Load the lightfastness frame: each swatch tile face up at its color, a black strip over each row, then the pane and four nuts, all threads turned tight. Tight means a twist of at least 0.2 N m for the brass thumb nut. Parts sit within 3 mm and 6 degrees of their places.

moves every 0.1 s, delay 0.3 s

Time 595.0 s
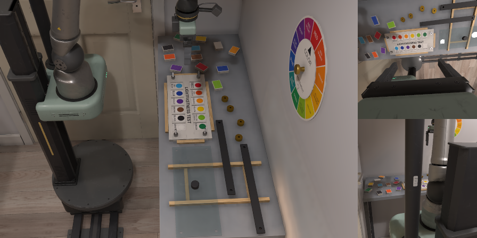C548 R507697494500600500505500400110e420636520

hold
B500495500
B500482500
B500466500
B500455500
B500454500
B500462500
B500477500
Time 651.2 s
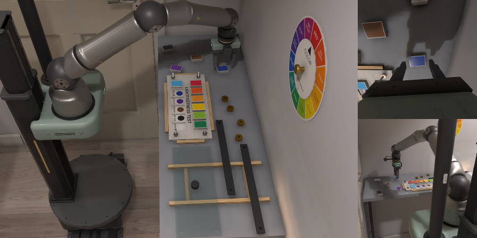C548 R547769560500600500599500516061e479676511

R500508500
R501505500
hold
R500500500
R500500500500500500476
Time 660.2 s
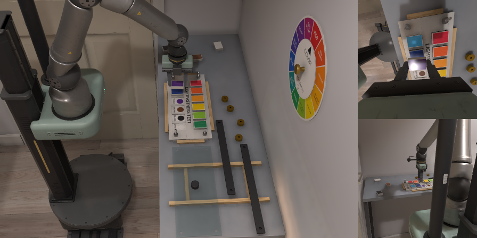C548 R499760518500600500600500501047e437641493

R500514499
R500507500
R500502500
hold
hold
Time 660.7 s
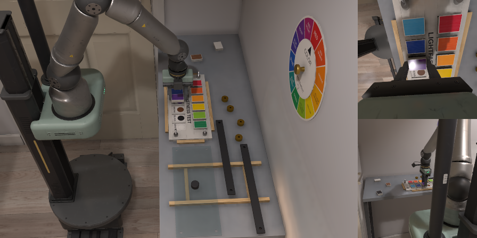C548 R500769512500600500600500505047e442644489

hold
R500503500
R500506501
R500506501
R500504500
hold
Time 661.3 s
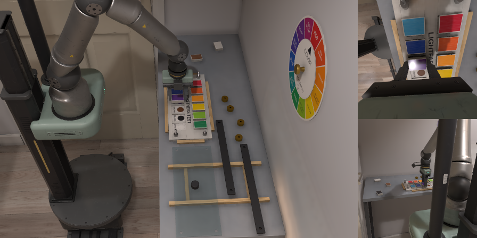C548 R500769512500600500600500505047e443645489

R500501500
hold
hold
R500500500500500500511
hold
hold
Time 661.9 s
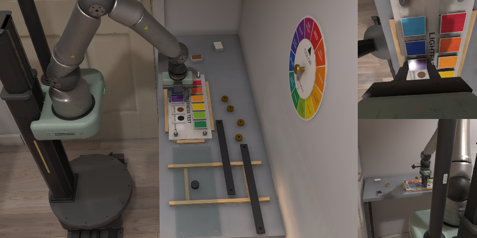C548 R500772512500600500600500505047e444646489

hold
R501498500
R500490500
R500481502500500500503
R503473511
R508471524500499500500
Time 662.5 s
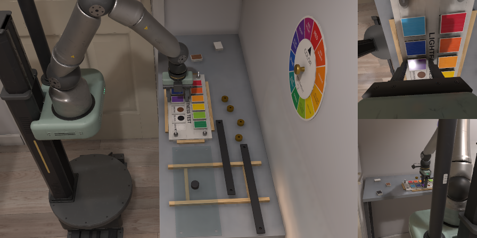C548 R500771512500600500600500505058e444646489

R513480542500498500500
R517493556500498500500
R519500563500497500500
R519501564500497500500
R520501564501497500500e533520522
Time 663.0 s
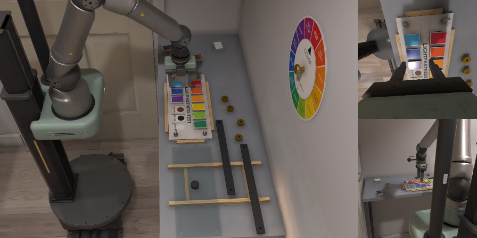C548 R503759523500600500600500507061e440643493

R520500564501497500500e532522524
R519500561
R517503557500498499500
R512512543500498499500
R508521526
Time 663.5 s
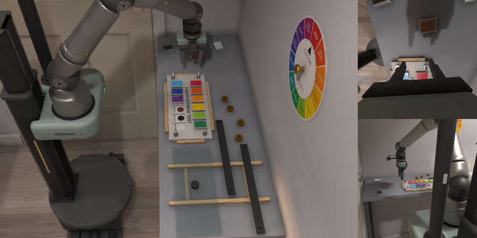C548 R513759555499600500599501512061e458653506

R504522512501499500500
R501517503
R500509499
hold
hold
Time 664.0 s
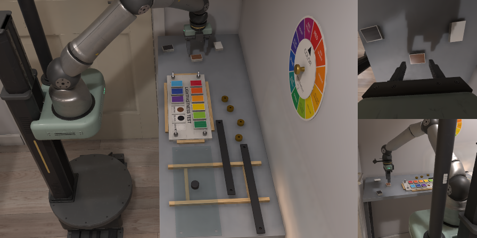C548 R519765578500600499599500515061e468664518

hold
hold
R500506501
R500513501
R500513500
R500509500
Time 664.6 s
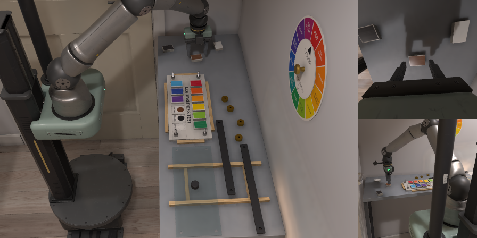C548 R520769578500600500599500515061e469665518

R500505500
hold
hold
R500500500500500500476
hold
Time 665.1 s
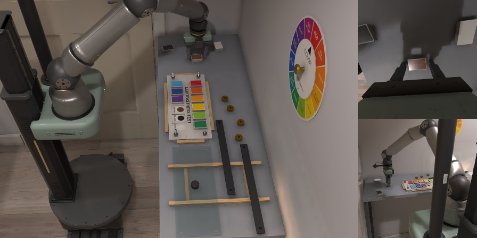C548 R520774579500600500599500515061e471667519

hold
hold
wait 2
R500492500
R500482499
R499471497
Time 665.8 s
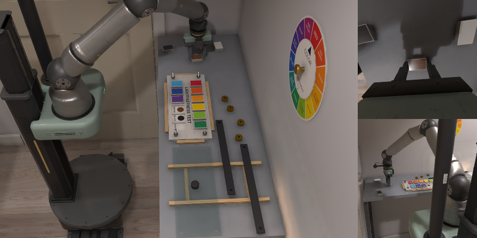C548 R520774578500600500599500515047e471667519

R498465492
R494472477500501500500
R490485461500502500500
R487494450500502500500
R486498444500502501500
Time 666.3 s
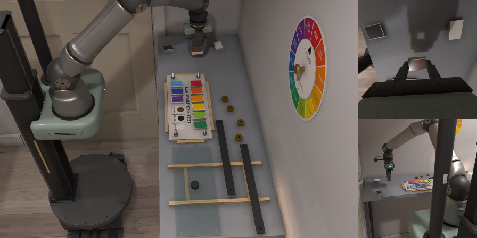C548 R519761576500600500599500515047e466662517

R485500441500502501500
R485500441500502500500
R485500441499502500500e474486474
R485500441499503500500
R486500440500503501500
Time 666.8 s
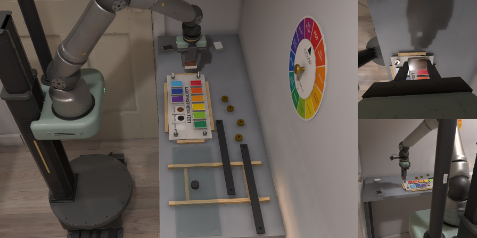C548 R511758546500600501599500511047e453650502

R486500442500502501500
R486503446500502500500
R488506453
R492515468499501500500
R496524482
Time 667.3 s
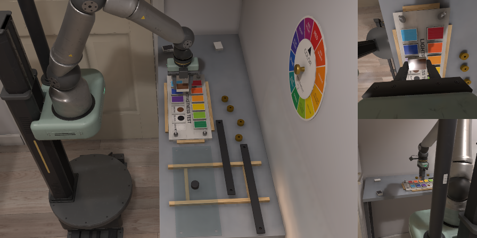C548 R503759513500600501600500506047e439643489

R498522493
R499515499
R500507501500500500500
hold
R500500500
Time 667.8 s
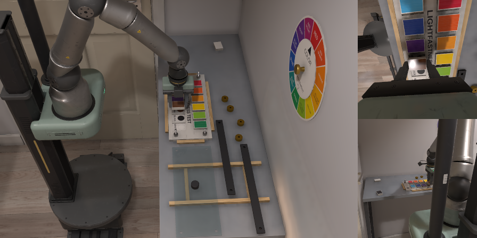C548 R500768500500600500600500505047e439644484

hold
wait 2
R500503500
R500506500
R500507500
R500505500
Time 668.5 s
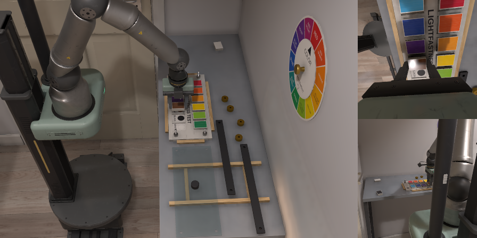C548 R500769501500600500600500505047e440645484

hold
R500501500
hold
hold
R500500500500500500511
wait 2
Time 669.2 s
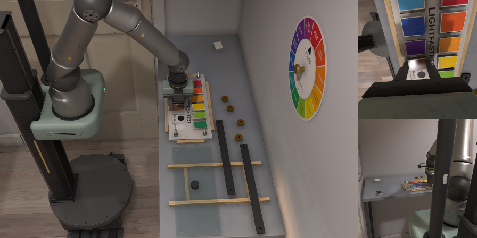C548 R500772501500600500600500505047e442646483

hold
R500499500
R500491500
R500482502500500500503
R499473510
R498470522500499500500
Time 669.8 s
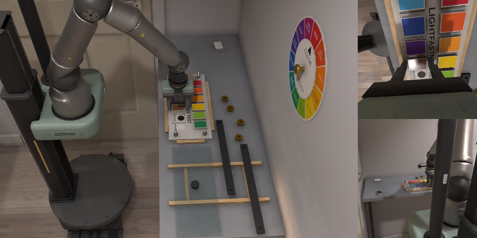C548 R500771501500600500600500505058e442646483

R495480540500497500500
R493492555500496500500
R492499562500496500500
R491500564500496500500
R492500564500496500500
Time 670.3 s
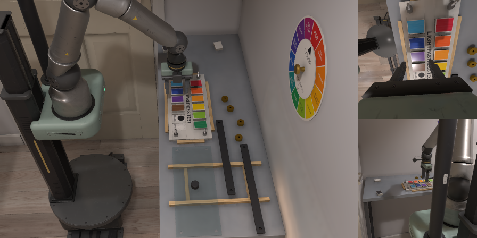C548 R499759514500600500600500508061e434641490

R492500564501496500500
R491500564501496501500
R491500564500496501500
R492500565500496500500
R492500564501496500500e521514527
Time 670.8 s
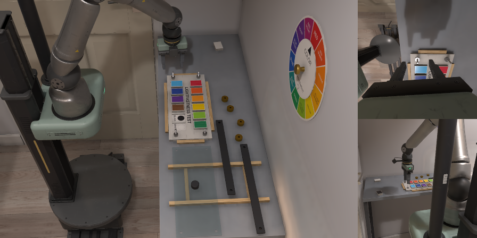C548 R494759550500600500599500516061e441643501

R492501560501496500500e520516528
R493503555500496500500e517517530
R495513541e516517526
R497522525501499499500
R499521511501499499500
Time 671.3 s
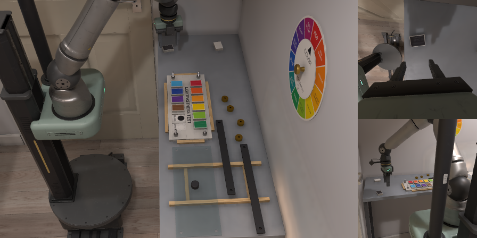C548 R489759581499600500597501523061e452650516

R500516503
R501508499
R500503499
hold
hold
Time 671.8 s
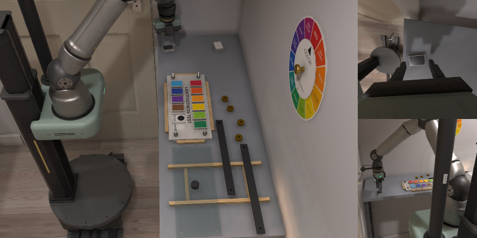C548 R488768594500600500597500526061e458657526

hold
R500506500
R500512501
R499513501
R499509500
R500505500
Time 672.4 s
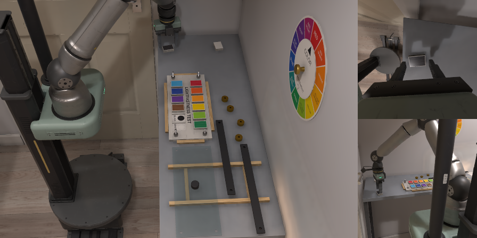C548 R488771594500600500597500525061e459658527

hold
hold
R500500500500500500476
hold
hold
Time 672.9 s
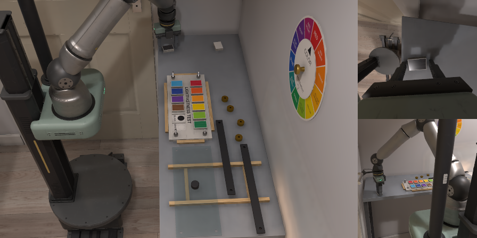C548 R488774595500600500597500526061e460660528

hold
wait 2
R500491500
R500480499
R500469495
R502464487
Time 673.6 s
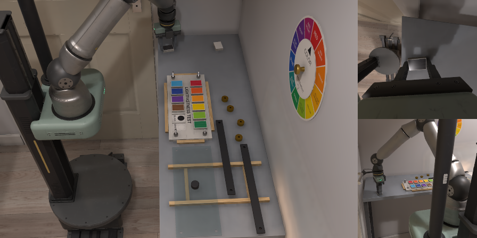C548 R488774594500600500597500526047e460660528

R504473469500502501500
R506488452500503501500
R507496441500503500500
R508499437500504500500
R508500435499504500500
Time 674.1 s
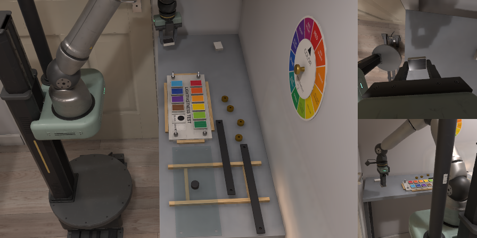C548 R489759584500600500597500524047e453652520

R508500434499504500500
R508500434500504500500
R508500435500504500500
R508500435499504500500
R508500435499504500500e488497478
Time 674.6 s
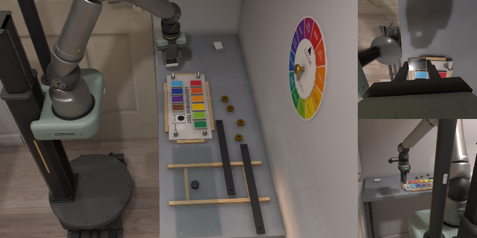C548 R493758549500600500599500517047e442643503

R508500435500504500500
R508500435500503500500
R507501438499503500500
R507504444499504500500
R505514460
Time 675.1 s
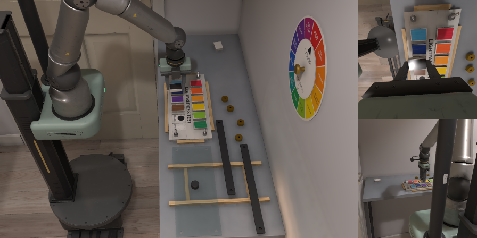C548 R498758512500600501600500509047e434641491

R503524476500501500500
R502524490
R501517498
R500508501
R500502500
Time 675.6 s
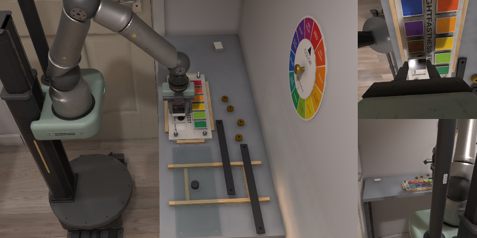C548 R501766490500600501600500505047e436643481

hold
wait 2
R500503500
R500507501
R499507501
R499505500
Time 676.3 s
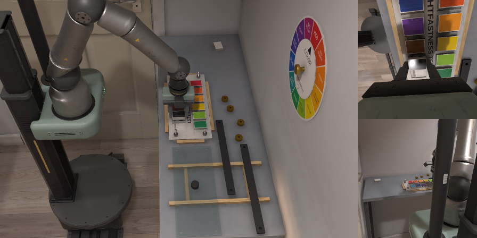C548 R501769490500600500600500505047e439645479

hold
hold
hold
R500500500500500500511
hold
hold
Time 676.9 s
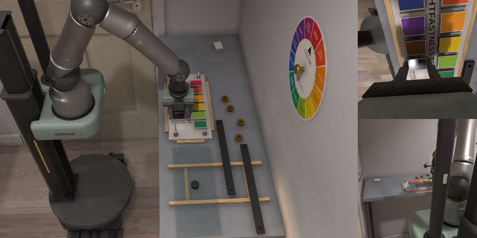C548 R501772490500600500600500505047e441646479

hold
R500496500
R500487500
R502478504500502500500
R505470513500505500503
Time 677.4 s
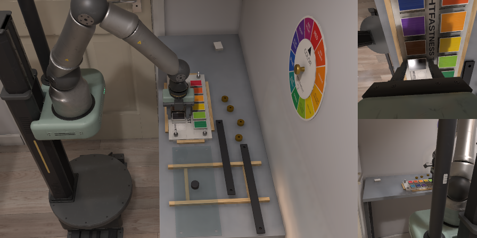C548 R501772490500600500600500505058e441646479

R511474527500510500500
R517486542500516500500
R522496553500520501500
R523500558500521501500
R524500559500522500500
